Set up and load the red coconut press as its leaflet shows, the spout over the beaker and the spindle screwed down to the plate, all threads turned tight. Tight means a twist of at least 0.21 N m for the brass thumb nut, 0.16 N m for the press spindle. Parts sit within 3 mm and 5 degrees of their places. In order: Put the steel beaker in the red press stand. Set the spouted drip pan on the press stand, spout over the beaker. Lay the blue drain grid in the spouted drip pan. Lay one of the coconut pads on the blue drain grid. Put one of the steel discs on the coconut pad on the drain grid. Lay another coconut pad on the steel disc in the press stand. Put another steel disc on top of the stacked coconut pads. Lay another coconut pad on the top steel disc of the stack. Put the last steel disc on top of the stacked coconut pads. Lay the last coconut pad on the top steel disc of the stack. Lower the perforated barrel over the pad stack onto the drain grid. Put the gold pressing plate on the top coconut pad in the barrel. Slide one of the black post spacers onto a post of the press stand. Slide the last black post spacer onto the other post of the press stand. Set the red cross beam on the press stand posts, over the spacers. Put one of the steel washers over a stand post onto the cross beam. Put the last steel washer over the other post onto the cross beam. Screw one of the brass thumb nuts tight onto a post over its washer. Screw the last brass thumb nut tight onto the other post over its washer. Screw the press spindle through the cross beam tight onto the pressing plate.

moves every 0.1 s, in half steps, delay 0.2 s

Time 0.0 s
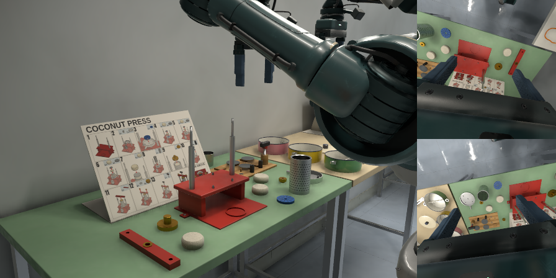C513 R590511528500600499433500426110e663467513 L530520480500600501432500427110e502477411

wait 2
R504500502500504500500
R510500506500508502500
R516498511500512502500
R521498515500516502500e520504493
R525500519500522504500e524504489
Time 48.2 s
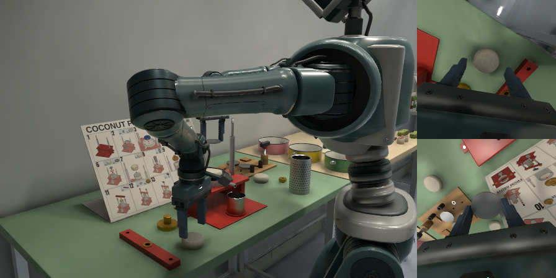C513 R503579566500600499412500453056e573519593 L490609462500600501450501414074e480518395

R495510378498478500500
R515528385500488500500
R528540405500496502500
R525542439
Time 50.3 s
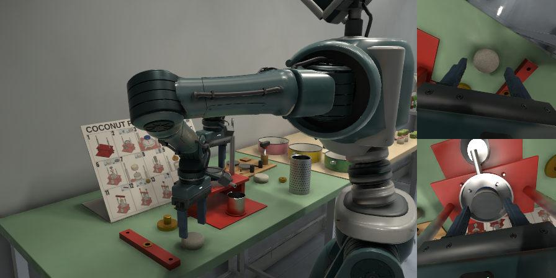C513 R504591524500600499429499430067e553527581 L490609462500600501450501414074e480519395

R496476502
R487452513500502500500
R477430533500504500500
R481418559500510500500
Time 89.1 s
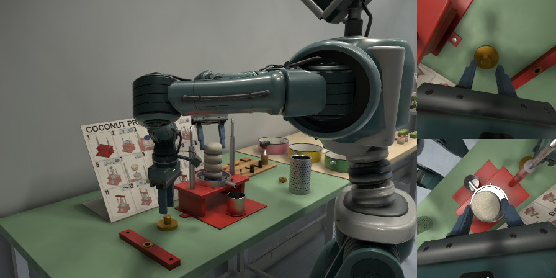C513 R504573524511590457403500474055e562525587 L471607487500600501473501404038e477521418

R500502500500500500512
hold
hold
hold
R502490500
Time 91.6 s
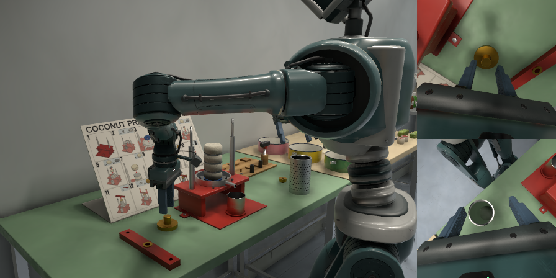C513 R576576550514581443403500475085e641514588 L471606487500600501473501404038e477521418

hold
hold
hold
hold
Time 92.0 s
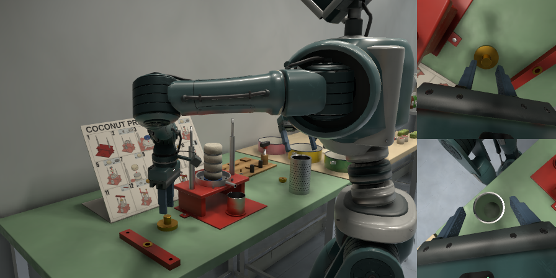C513 R580582552514581443403500475088e643513587 L471607487500600501473501404038e477521418

hold
R500510500
R500520500
R498532502
R498540502
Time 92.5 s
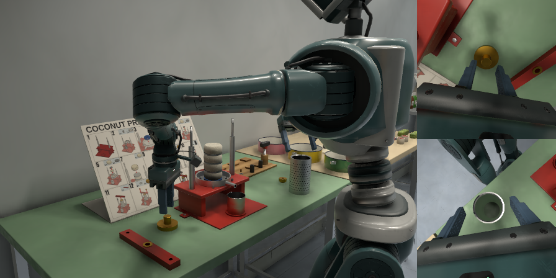C513 R580583552514581444403500475088e642513587 L471606487500600501473501404038e477521418

R500542500
R500540500
R500532500
R500524500
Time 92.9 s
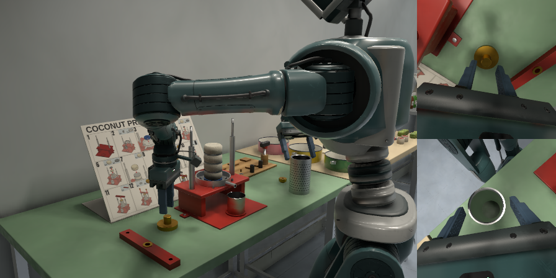C513 R579591553515581443403500475088e639515589 L471607487500600501473501404038e477521418

hold
R500504500
hold
R500500500500500500474
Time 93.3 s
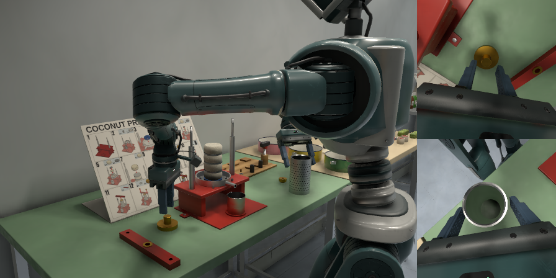C513 R580596553515581443403500475088e637516590 L471607487500600501473501404038e477521418

hold
hold
hold
hold
hold
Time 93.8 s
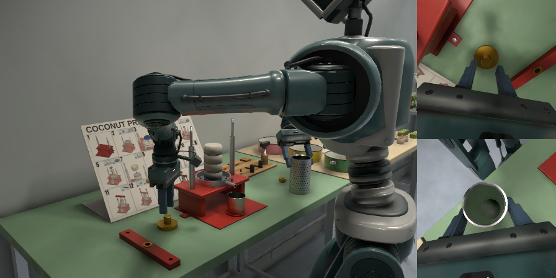C513 R580596553514581444403500475070e637516590 L471607487500600501473501404038e477521418

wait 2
R500484494
R499466484
R490442462500496500500
R475426439500492498500
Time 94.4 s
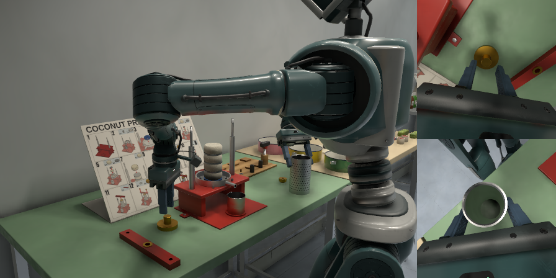C513 R580595552515581444403500475070e638516590 L471607487500600501473501404038e477521418

R451418436500488500500
R432416443498484500500
R428414441498478500500e386524539
R431414435498476500500e367512532
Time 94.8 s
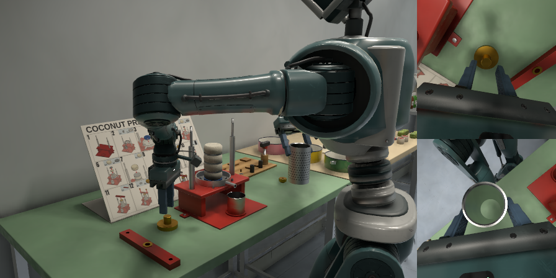C513 R574581541518582445405500470070e634517592 L471606487500600501473501404038e477521418

R429416439500474500500e355502522
R422418447498474500500e348494506
R412420456498474500500e346484490
R403428468498474500500e355476476
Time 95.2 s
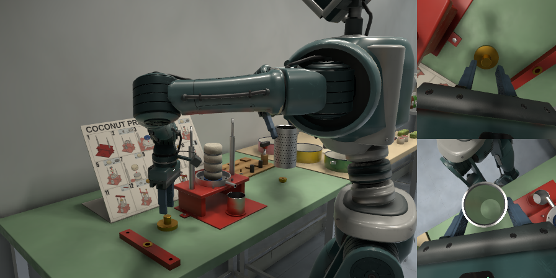C513 R559563529528581449412501453070e606521599 L471607487500600501473501404038e477521418

R395436478498476502500
R389440483500478502500
R382450493500482502500
R380464501500486500500
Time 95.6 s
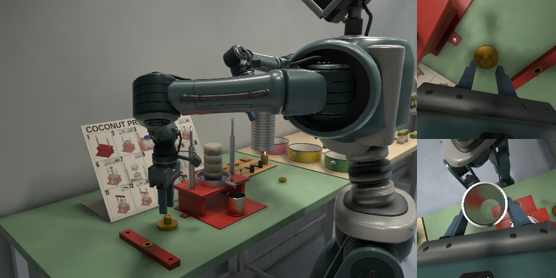C513 R539547521537581454422500437070e575516594 L471607487500600501473501404038e477521418

R383482513e420482443
R395500522e444470452
R431516521498500502500e467484471
R465526515e487498487
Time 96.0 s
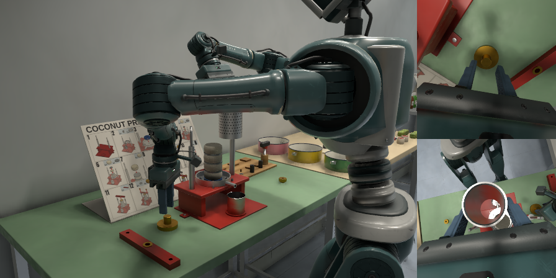C513 R514539521542581458429501429070e553512581 L471607487500600501473501404038e477521418

R490522508e500508500
R498508504
hold
R500500500
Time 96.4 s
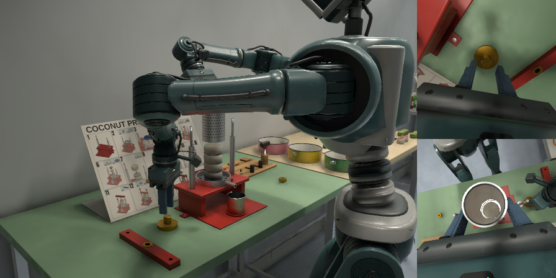C513 R504543524542580458429499429070e549510577 L471607487500600501473501404038e477521418

hold
hold
R500508500
R498516500
R498520502
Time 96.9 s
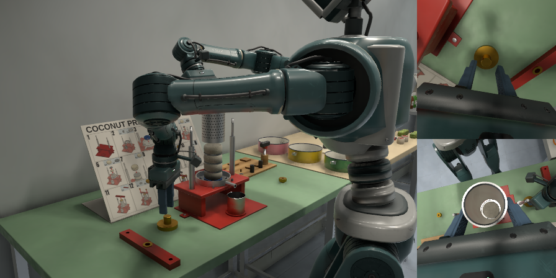C513 R504543524541581458429499429070e549510577 L471607487500600501473501404038e477521418

R500518502
R502522500
R500526500
R500538500
